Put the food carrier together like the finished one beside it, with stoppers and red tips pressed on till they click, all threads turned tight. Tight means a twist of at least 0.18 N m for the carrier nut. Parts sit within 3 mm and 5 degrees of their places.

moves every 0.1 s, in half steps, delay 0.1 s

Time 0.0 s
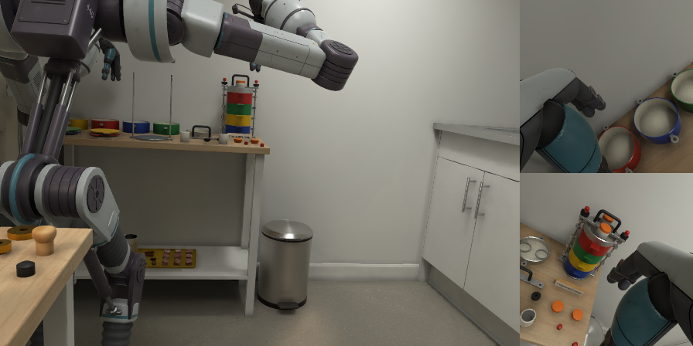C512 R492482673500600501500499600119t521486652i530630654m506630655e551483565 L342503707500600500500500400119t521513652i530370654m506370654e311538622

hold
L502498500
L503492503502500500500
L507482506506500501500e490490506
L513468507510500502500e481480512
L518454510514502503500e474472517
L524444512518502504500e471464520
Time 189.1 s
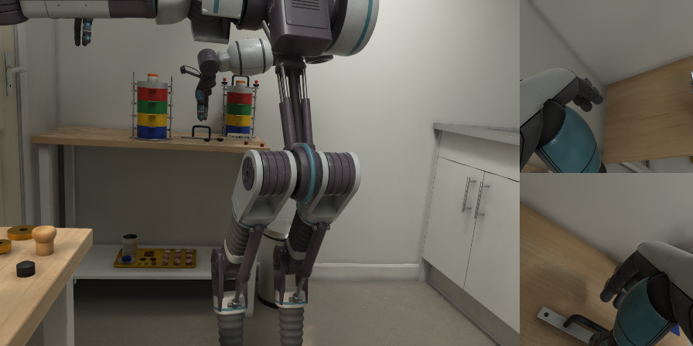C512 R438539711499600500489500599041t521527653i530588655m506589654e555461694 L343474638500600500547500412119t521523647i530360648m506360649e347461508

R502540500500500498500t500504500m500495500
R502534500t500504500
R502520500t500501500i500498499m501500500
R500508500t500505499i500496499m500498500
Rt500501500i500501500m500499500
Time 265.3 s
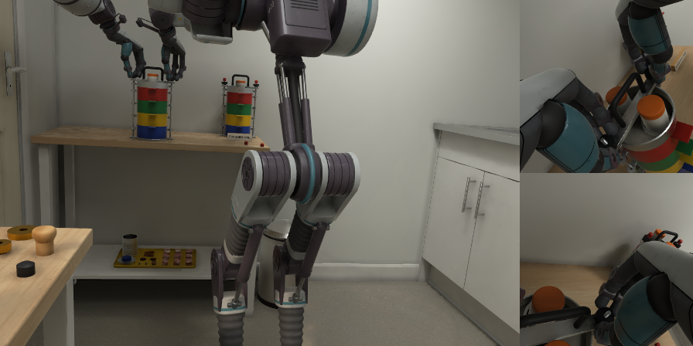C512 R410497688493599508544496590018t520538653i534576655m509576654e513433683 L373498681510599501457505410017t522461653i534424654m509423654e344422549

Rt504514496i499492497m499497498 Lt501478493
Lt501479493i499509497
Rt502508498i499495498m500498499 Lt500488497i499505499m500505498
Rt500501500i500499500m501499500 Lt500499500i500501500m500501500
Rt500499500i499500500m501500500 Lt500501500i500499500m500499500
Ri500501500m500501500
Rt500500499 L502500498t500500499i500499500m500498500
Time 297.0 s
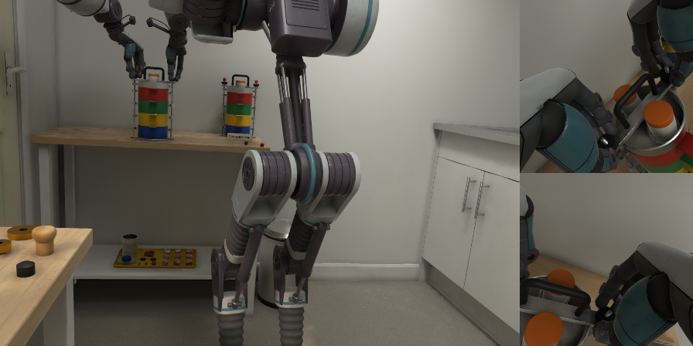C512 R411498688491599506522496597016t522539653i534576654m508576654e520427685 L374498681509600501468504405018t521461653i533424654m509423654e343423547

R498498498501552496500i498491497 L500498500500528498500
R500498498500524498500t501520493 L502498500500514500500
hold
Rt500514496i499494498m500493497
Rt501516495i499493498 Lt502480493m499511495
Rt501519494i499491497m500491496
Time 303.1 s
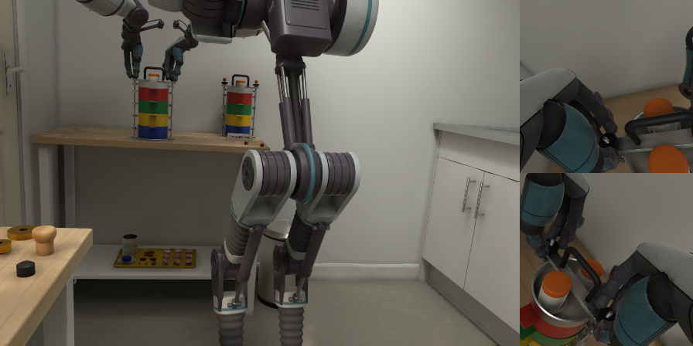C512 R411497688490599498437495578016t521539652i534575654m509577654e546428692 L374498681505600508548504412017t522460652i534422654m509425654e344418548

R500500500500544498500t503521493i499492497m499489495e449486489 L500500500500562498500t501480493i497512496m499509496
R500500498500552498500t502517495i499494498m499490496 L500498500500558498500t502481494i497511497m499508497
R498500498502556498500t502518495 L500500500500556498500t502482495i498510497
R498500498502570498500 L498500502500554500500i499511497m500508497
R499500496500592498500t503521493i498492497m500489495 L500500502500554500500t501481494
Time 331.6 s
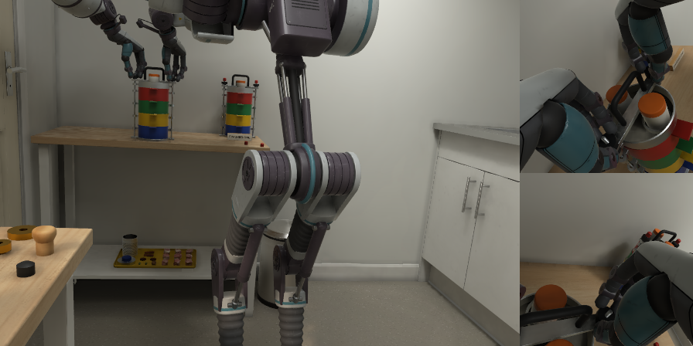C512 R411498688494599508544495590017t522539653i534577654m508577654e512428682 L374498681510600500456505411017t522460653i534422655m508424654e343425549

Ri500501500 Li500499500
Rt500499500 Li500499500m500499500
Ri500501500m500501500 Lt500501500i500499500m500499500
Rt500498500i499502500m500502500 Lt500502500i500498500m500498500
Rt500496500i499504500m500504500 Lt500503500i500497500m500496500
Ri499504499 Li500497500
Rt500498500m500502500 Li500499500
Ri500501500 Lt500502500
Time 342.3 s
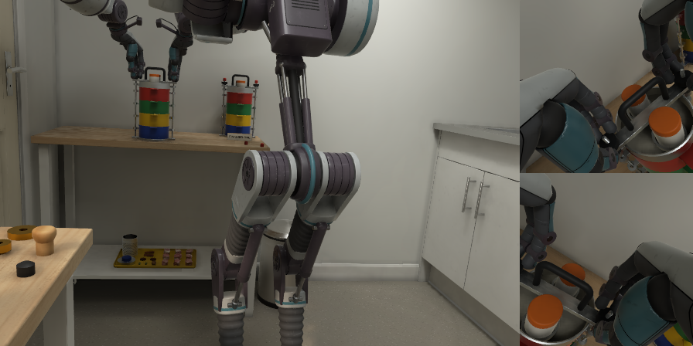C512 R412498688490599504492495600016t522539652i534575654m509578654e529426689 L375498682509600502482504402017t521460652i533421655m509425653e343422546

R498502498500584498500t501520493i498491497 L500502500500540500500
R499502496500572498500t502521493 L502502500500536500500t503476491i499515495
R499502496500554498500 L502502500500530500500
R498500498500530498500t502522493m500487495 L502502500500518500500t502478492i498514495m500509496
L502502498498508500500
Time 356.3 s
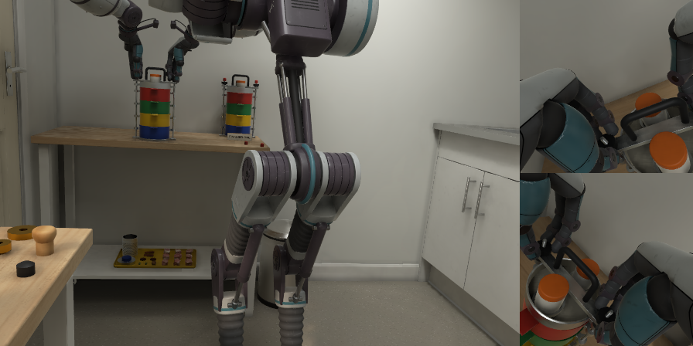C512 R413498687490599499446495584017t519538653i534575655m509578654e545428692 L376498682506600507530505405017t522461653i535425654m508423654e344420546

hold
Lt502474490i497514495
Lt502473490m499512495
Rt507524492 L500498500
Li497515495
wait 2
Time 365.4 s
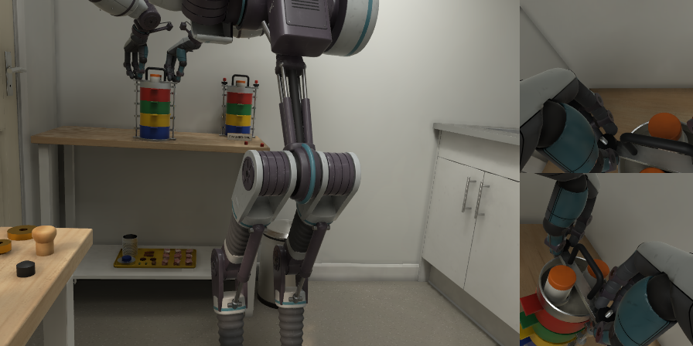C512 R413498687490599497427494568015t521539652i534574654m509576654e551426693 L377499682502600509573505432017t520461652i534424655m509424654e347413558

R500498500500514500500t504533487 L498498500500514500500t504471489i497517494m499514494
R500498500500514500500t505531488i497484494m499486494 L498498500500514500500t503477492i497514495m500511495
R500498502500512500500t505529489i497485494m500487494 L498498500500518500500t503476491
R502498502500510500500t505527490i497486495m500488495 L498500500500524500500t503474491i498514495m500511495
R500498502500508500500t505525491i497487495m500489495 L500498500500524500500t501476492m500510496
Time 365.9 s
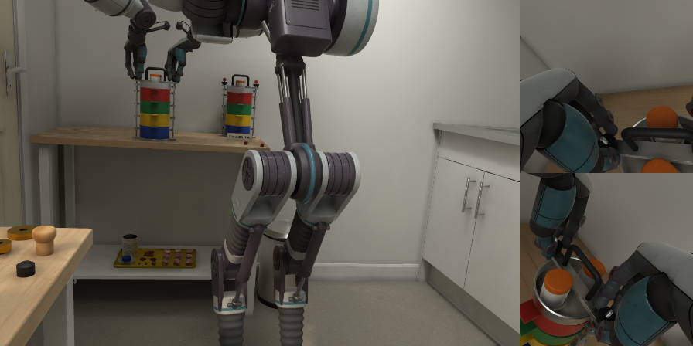C512 R413498687489599498435495575015t520540652i534574654m508576654e549426692 L377499682503600508562505422016t523461653i534424655m509425653e346415554

R500500500500508500500t505524492i498488496m500489496 L500498500500524500500t500482494i498511496m500507497
R502498500500508500500t505523492 L500498502500524500500t498482495i498511497
R502498500500508500500t505523493m500490496 L500498502500522498500t499480493i497512496m500508497
R500500500500508500500t505522493i497489496 L500498500502522498500t499477493i497513496m500509497
R500500500500510500500t505521494 L500500498502522500500t499476491i497514495m500510496
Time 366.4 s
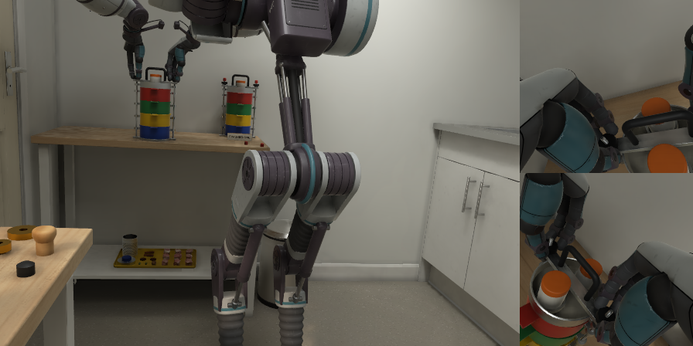C512 R413498687489599498440495580015t520539652i535574654m509576654e548426692 L376499682505600507545504411016t524461653i534424655m509425654e345417549

R500500500500510500500m499490496 L500500500500522500500t498477492m500509496
R500500500500510500500 L500498500500520500500t498478492
Li498513495
R502500500500504500500 L500498500500504498500t498479493
Rt506521493m500491496
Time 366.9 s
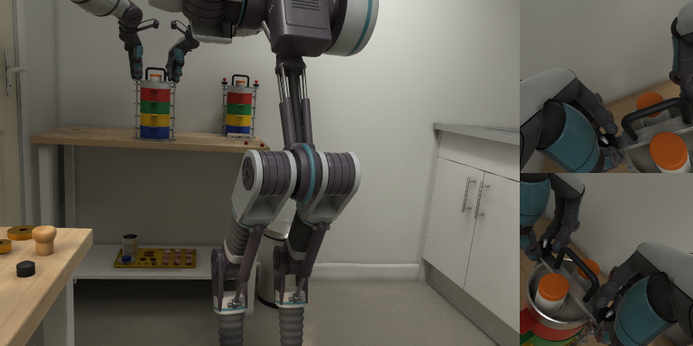C512 R413498687489599499445495584016t520539653i534574654m509576654e546426692 L376499682506600507531505405016t524460653i534424655m509425654e344419546

hold
Lt497478493
hold
R500498500t505523493m499490496 L500498498
L501496496
Rt505523492i498488496
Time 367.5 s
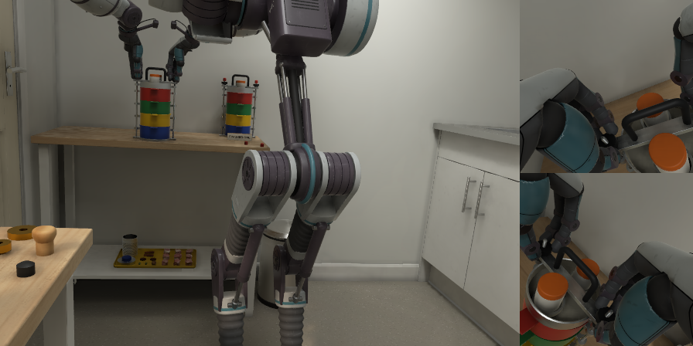C512 R413498687489599499446495584016t521539653i534575654m509576654e545426692 L376499682507600507531504405016t524460653i534424654m509425654e344419546

Lt496479493i497513496m500509497
hold
Rt506522493
R500500500500502500500 L500498500500506500500t497481493m499509496
R500500500500508500500 L500498500500514500500i498512496m499508496
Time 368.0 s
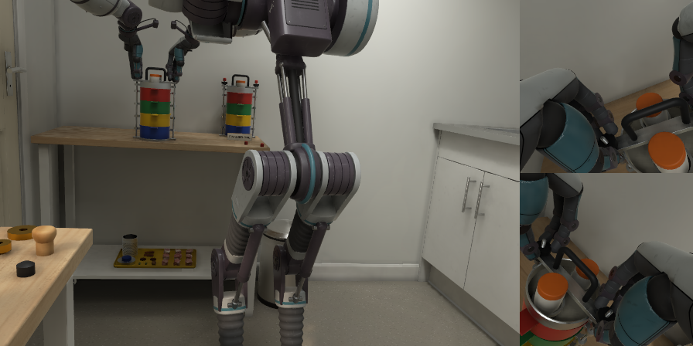C512 R413498687489599499446495584015t521540653i534575654m509576654e545426692 L376498682507600507531504405016t522460653i534424655m509424654e344419546

R500498500500512500500e488492497 L498498500500520500500t497482494
R500498498500512500500 L498496500500520500500t497485495i498510497m500507497
R500500498500512500500 L498496500500520500500t498481493i498512496m500508496
R500498500500514500500 L500496500500520500500t498479493i497513496m500509497
R500498500500516498500 L500498500500520500500
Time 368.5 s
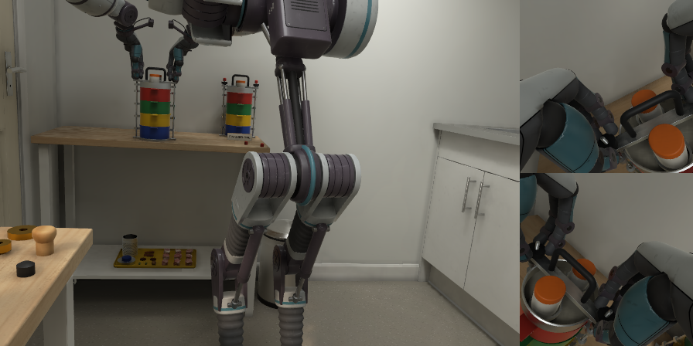C512 R413498687489599500453495588015t522539653i534575655m508576654e543425691 L376499682507600506516504401016t522460653i534424655m508424654e344421545

R500498500500516498500t504521493i497488496m500491496 L500498498500518500500t498478492i497514495m500510496
R500498500500516500500 L498498498500518500500t498479493
R500498500502516500500 L500498500500518500500
R500498498502516500500 L500498500500518498500
R500498498500516500500 L500496500500516498500
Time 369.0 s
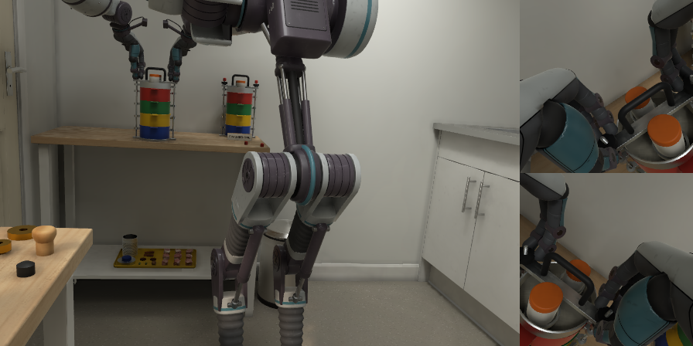C512 R413498687489599502467495594016t521539653i534575655m509576654e538424690 L376499682508600504498504400016t521460653i534424655m508424654e344422545

R500498498500518500500 L500496498500516500500
R500498498500520500500 L500496500500516500500
R500498498500520498500 L500496500500516500500t498480493i498513496m500509496
R500498500500518498500 L500496498500514500500
R500498500500520500500 L500496498500514500500
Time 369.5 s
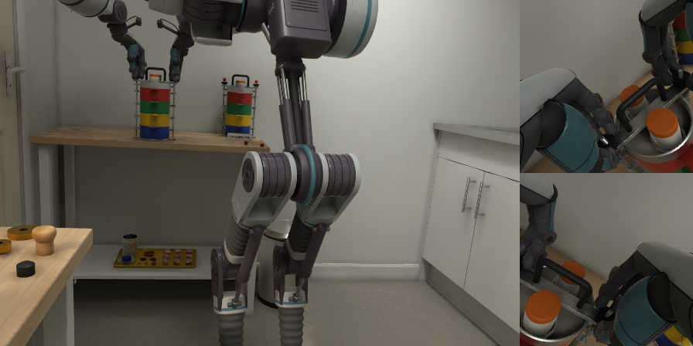C512 R413498687490599503481495598016t521539653i534575655m509576654e534424689 L376499682509600503486504401016t521460653i534424655m508424654e343423545

R500498500500520500500 L500496498500514500500
R500500498500516500500 L500496500500510498500
hold
L502496498500502500500
R502498500 L502496498
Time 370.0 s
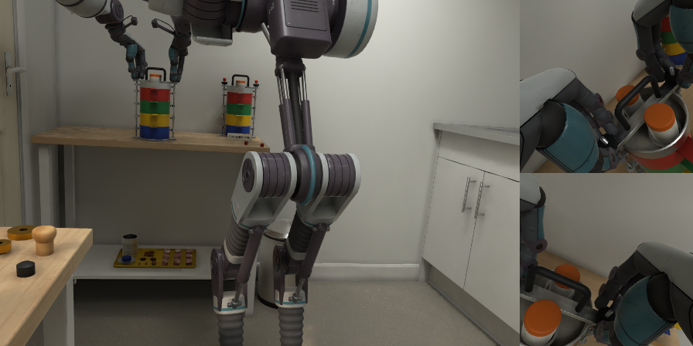C512 R413498687490599504494495600016t521539653i534575655m509576654e529424688 L376499682510599502477505403016t521460653i534424655m508424654e343424546

Lt498481494i498512496m500508497
R502498500500502500500
R500498500500504500500
R500498500500512500500 L500498498500506500500t498482494
R500498498500520500500 L500498498500510500500
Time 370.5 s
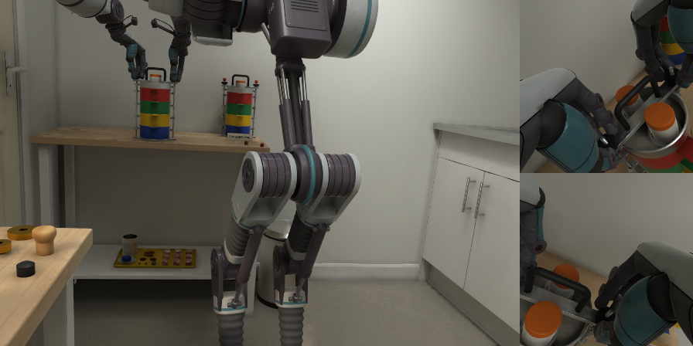C512 R413498687490599504496496600016t521539653i534575655m509576654e529424688 L376498682509600502476504403016t521460653i534424655m508424654e343423546

R500500498500526500500 L500498500500512500500
R500498500500526500500 L500496500500512500500
R500498500500526498500 L500496498500514500500
R500500500500526498500 L500498498500514500500
R500500500500528500500 L500498500500514500500
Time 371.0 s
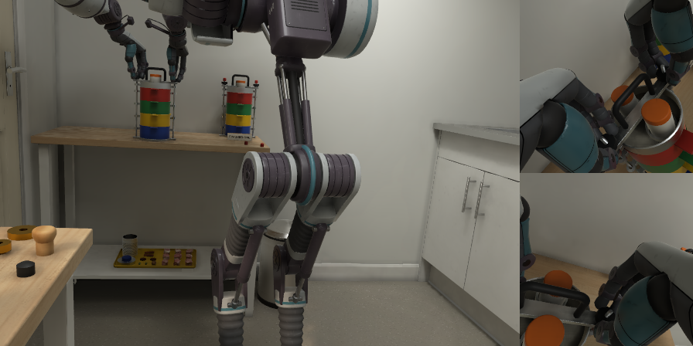C512 R413498687492599506518496598016t521539653i534575655m509576654e523425686 L376499682510600501466504406016t520460653i534424655m508424654e343424547

R500498498500526500500 L500496500500512500500t499486495i497510496m501506497
R500498498500526498500 L500498500500512500500t499484495i497511496m501507497
R500500498500526498500 L500496500500512500500t499483494
R500500500502528500500 L500496498500514500500t500479493i498513495m500509496
R500498500502526500500t506522493 L500496498500512498500t500477492i498514495m499510496
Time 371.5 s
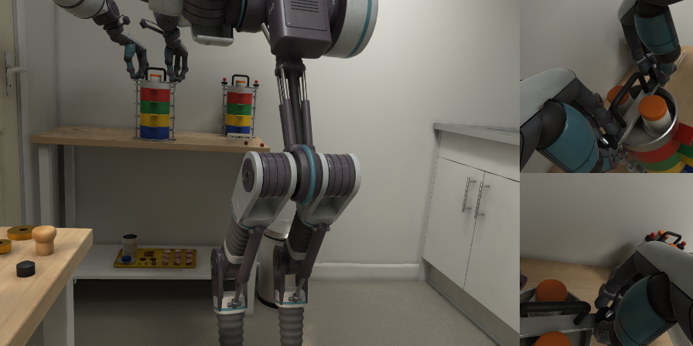C512 R413498687493600507540496591016t521539653i534575655m509576654e516426684 L376499682510600500456504410016t521461653i534424655m509424654e343425549

R500498500500516500500 L500496498500508498500i497515495
Lt500476492
Lm500511495
hold
Lt501477492
hold
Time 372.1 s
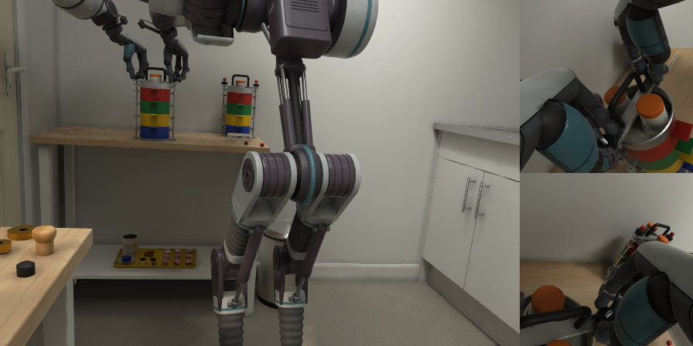C512 R413498687494599508549496587016t521539653i534575655m509576654e512427683 L376499682510599500452505413016t520460653i533424655m509424654e343426550

Lt501478493i498514495m500510496
R500496498
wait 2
Rt504516495i498491497m500493497 Lt500484495i498510497m500507497
Rt501506499i499497499m500498499 Lt500495499i499503499m500502499
Rt500499500i500501500m500501500 Lt500501500i500499500m500499500
hold
Ri500501500m500501500 Li500499500m500499500
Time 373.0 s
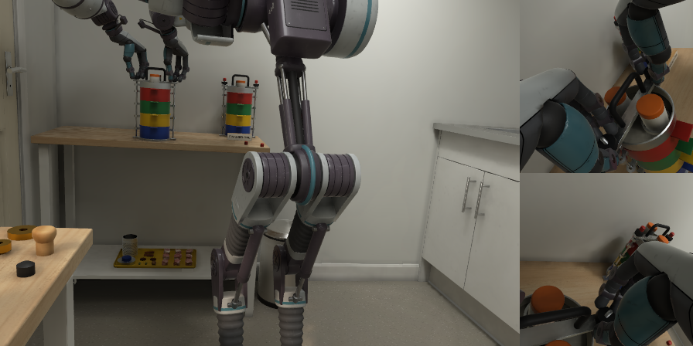C512 R413498687494599508549496587019t521538653i534576655m509578654e512427683 L376498682510599500452505413019t521462653i534423655m509423654e343426550

Rt500499500 Lt500500499
Rt500497500i500502500m500503500 Lt500502500i500497500m500497500
Rt500495500i499506500m500505500 L500500500t500505500i500494500m500495500
Ri499507499m500506500 Li499494499m500494499
Rt500499500i499504499m500503500 Lt501502501i499497500m500497500
Ri500501500m500500501 Lt501500500
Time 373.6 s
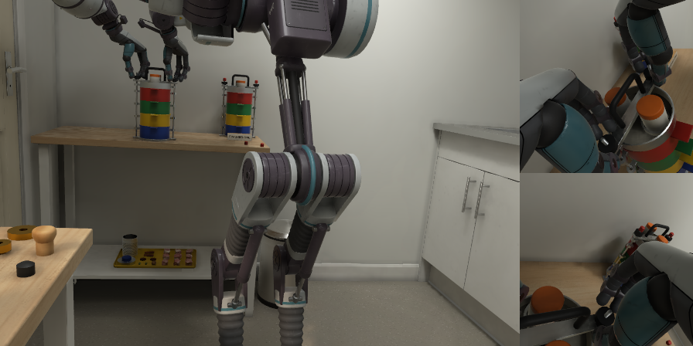C512 R413498687494599508549496587030t521533653i533583654m509584654e512427682 L376498682510599500452505413031t521467653i533416655m509416654e343426550

Rm500499500 Lm500501500
R500500500500496500500 L500500500500498500500i500501500m500501500
R502500500500476498500 L502500500500486502500
R502500500500450498500 L502500500500472502500
R505498503500420500500 L504498499500460502500
R506498501500402502500 L502498498500450502500
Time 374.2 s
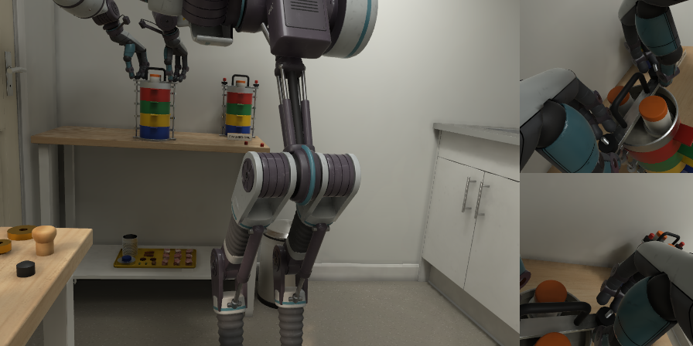C512 R413498687494600507533495594029t521534653i534583655m509583654e516425684 L376498682510600501460504408029t521466653i533417655m509417654e343425549

R506496501500410502500 L504498499500446500500
R504498501500428502500 L504500501500446500500e505478489
R500500502500440502500 L500502500500446502500e501492494
R498502502498446502500 L498502498500444502500e497514497
R500500502498456502500 L500500498502436502500e496516507
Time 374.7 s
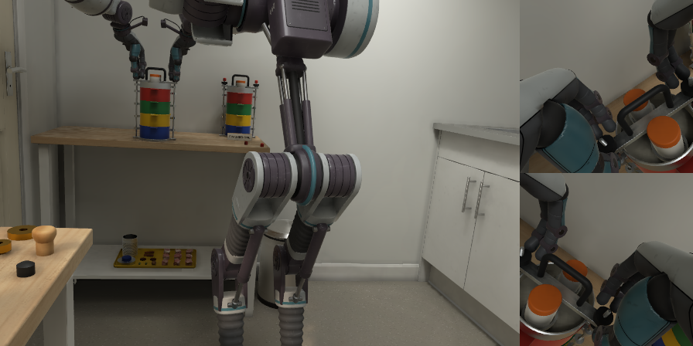C512 R414498687491600502464494593029t521534653i534583655m509583654e538424690 L377498682508600504506504400029t521467653i533417655m509417654e344420545

R502500502500462502500 L502498500502430502500
R502498502500466502500 L502496502502430502500
R502500502498466502500 L504500501500432502500
R499500504498468502500 L502502500500440502500
R500500502500478502500 L502502500500462502500
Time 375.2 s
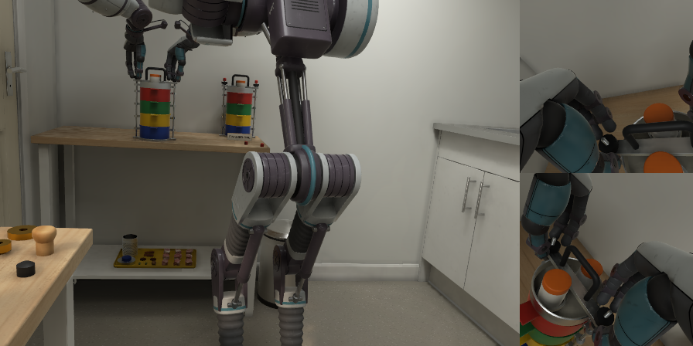C512 R414498687491600499434495575029t521534653i534583655m509583654e548426692 L377498682504600509560505420029t521467653i533417655m509417654e345418552

R500500502500492502500 L500502500
R498500498 L498500498
hold
hold
hold
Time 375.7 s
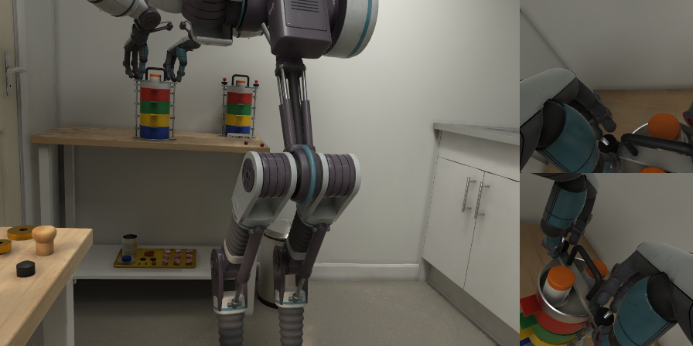C512 R413498687490599497427494568029t521534653i534583655m509583654e551427693 L377498682501600510573506432029t521467653i533417655m509417654e346415557

L502502502
R500502500 L502504502
hold
R500502500
hold
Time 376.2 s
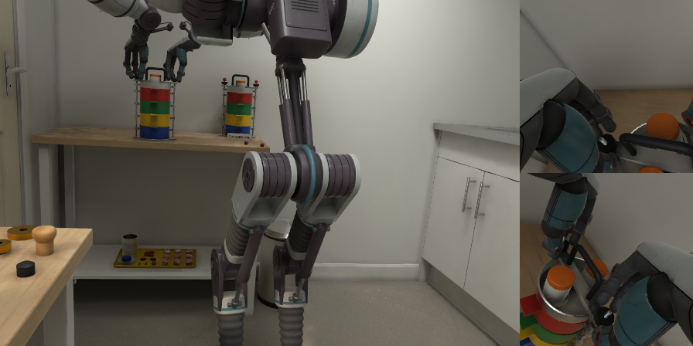C512 R413498687490599497427494568029t521534653i534583655m509583654e551427693 L377499682501600509573505432029t521467653i533417655m509417654e346415558

hold
Rt500503500i500496500m500497500 L498500500t500498500i500505499m500503500
Rt500504500i500494500m500495500 Lt500496500i500506499m500505500
Rt500504500i500494500 Li500505500
Rt500499500i500494500m500495500 Lt500497500i500504500m500505500
Rt501500500i500499500m500501500 Lt500501500i500501500m500502500
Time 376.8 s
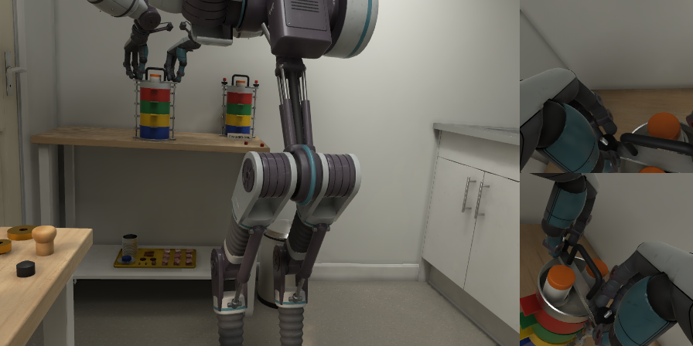C512 R414498687490599497427494568022t521536653i534578655m509578654e551427693 L377498682501600509573505432022t521464653i533423654m509421654e346415558

Rt502515496i499492497m500494497 Lt501486496i499505498m500506497
Rt503531489i498486494m499488494 Lt503471490i498512496m499513494
R500500498t503527491i498487495m499489495 Lt505460483i497518493m499518491
R500500500500506500500m499491496 L498498500500506498500
R500498500498512500500t504527491i497486495m500490496 L498498500500512498500t504462484i497519493m499519492
R500498500500516500500t505529490i497485495m500489496 L498498500500516498500
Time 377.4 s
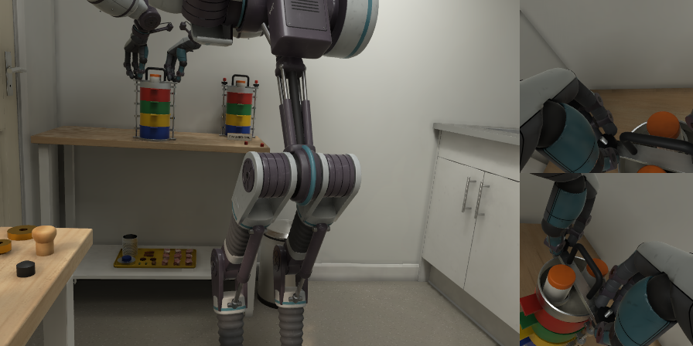C512 R414498687490599497428494569017t520539652i534576654m508576653e551427693 L377499682502600509572505431016t522460652i533424654m508424653e346415557

R500498500500514500500t505532488i497483494m499487495 L498498500500518500500t503464484i498518493m500517492
R500498500500512500500t506535485i497482493m499485493 L498498500500522500500t502467486i498517493m501514493
R500500500500508500500i497481493 L500498500500524500500t501471488i498516494m501512494e493520476
R500500500500508500500t507533487i497482494 L500498500500526500500t500474490i497514495m500512495
R500498500500508500500t508532488i497483494m499486494 L500498500500526500500t500475491i497513496m499512495
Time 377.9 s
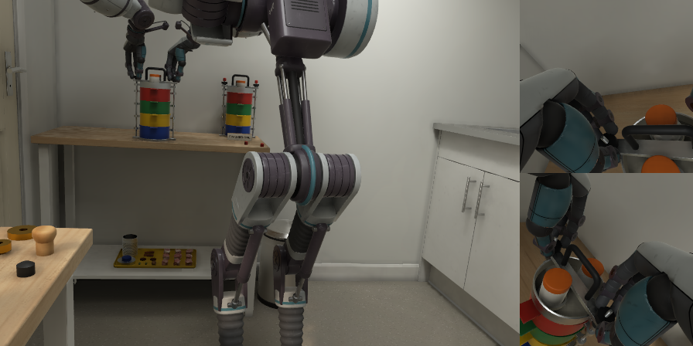C512 R413498687490599498436495577016t519540652i534576654m509576653e548427693 L376499682504600508557505418015t523460652i535424654m509424654e344419551

R500498500500510500500t508531488i497484494 L500498500500524498500t499477492m499511496
R500500500500510500500t507529490i497485495m499488495 L500498500500522498500i497513496
Rt507526490i497486495m499489495 L500498498500518498500t499478493m500510496
R500500500500504500500t507525491i497487495 L500498498500512500500i498513496
R500500500500504500500t507524492m499490496 L500498498500508500500
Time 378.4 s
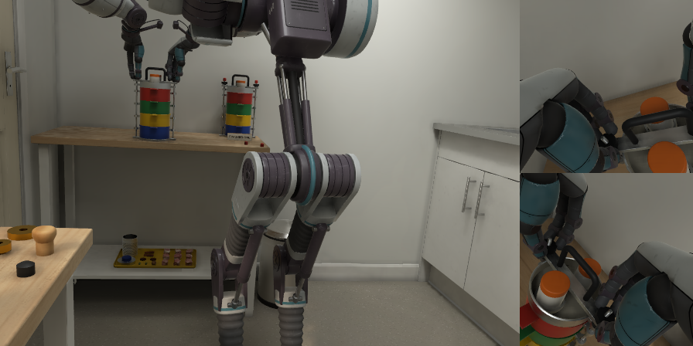C512 R413498687489599498441495581017t519539652i534576654m509576653e547426692 L376499682506600507541504409016t523460653i534423655m508424654e344421547

R500498500500504500500t507525492 L500498500500508500500
R500498500500504500500t507527491i498486495m500489496 L500500500500508500500t498479493i498512496
R500500500500504500500t507528490i498485495m500489495 L500498498500508500500t498480493m500509496
R500500500502506500500 L500498498500506500500t498481493i497511496
L500500500500508498500
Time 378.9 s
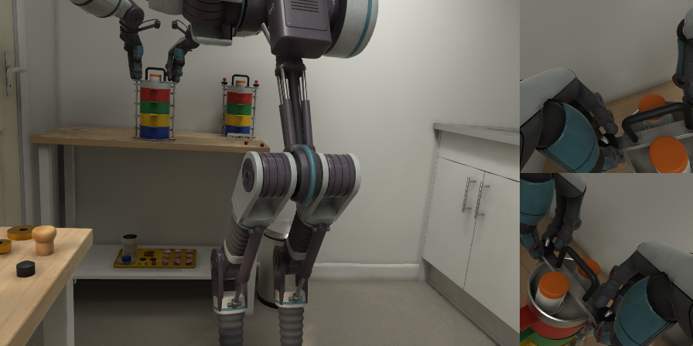C512 R413498687489599498444495583017t520539652i534576654m509576653e546426692 L376499682506600507535505406016t523460653i534424655m508424654e344422546

R500498500500504500500 L500498500500508498500
R500498500500504500500 L500498498500508500500t498477492i498512496m500510496
R500500500500506500500 L502498498500508500500t499474491i498514495m500512495
L502498498500506500500t499474490i498515495
L500498498500504500500
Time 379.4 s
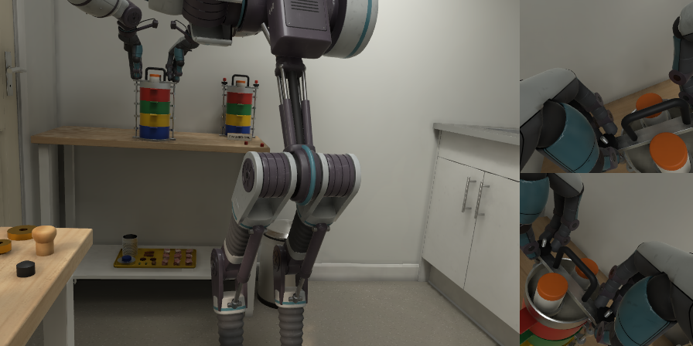C512 R413498687489599499446495584017t520539652i535576654m509576653e545426692 L376499682507600507530504405016t522460653i534424654m508424654e344422545

hold
hold
R500498500500506500500 L502498500500510500500t499476491i497514495
R500498500500512500500 L500498500500518500500
L500498500
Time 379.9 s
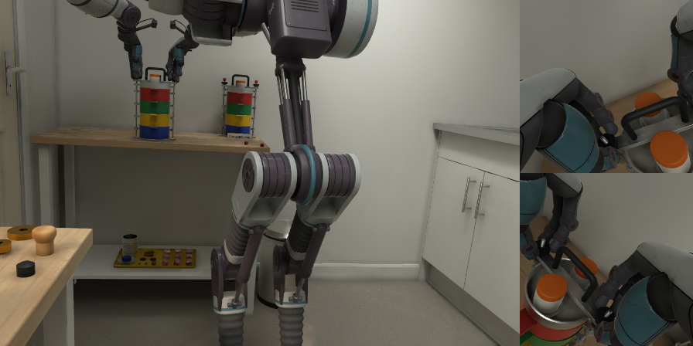C512 R413498687489599499449495586017t520539652i535576654m509576653e544426692 L376499682507600506524505403016t522460653i534424654m509424654e343422545

Rt508527490 L500498498500506500500
Lt499477491i498513495m500511495
hold
R500498500500502500500 L500498500500502498500
R500498500500506500500 L500498500500508498500t499475491i498513495m500512495
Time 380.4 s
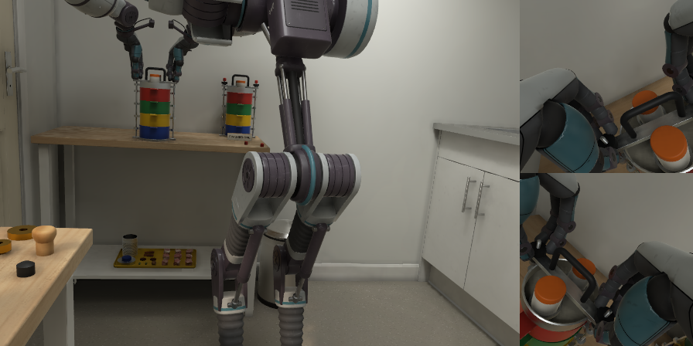C512 R413498687489599500451495587017t521539652i535576654m509576653e543426692 L376499682507600506520505402016t522460652i534424654m509424654e343423544

R500498500500512500500 L500498500500516500500t499473490i497514495
R500498500500516500500e481486494 L500498498500520500500m499513494
R500498500500516500500 L500498498500520500500t499472490e499504496
Li498515495
hold
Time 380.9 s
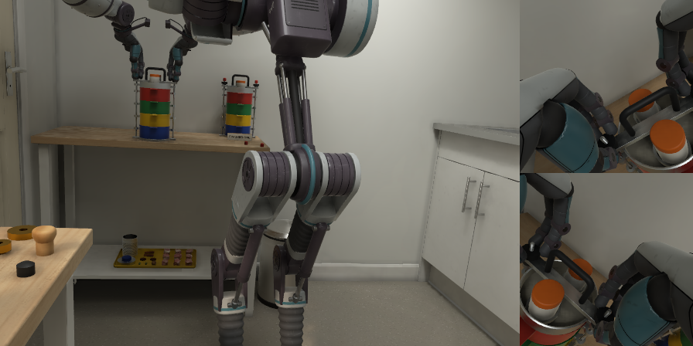C512 R413498687489599500460495592016t521539652i535576654m509575653e540425691 L376499682508600505507505400016t522460652i533424654m508424654e343423544

R500498500t507528490i496484494 L502498500500502500500
hold
Lt500474490i497514495m500512495
Lt500475491i497513495
R500498500500504500500 L500498498500504500500
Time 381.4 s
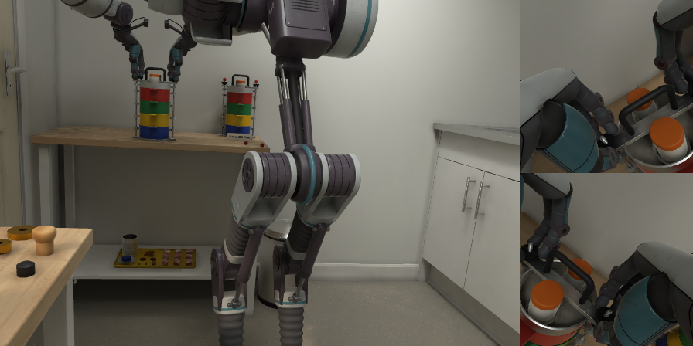C512 R413498687490599500461495592017t521539653i533577655m509575653e540425691 L376499682508600505506505400015t521460652i534424654m508424654e343423544

R500498500500508500500 L500498498500508500500
R500498500500510500500 L500498500500510500500
R500498500502510500500 L500498500500510500500
hold
hold
